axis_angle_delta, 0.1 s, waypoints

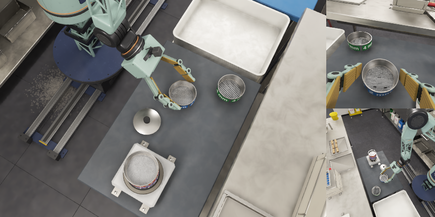R 732 -244 46, 75 4 -66, 5 -100 0, 113. Camera 869 -639 983, -16 30 -94, 87 49 0

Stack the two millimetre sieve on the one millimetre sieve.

position: -0.1 0.0 0.1; rotation: -0.62 0.15 -0.77 0.3; gripper: 9.0
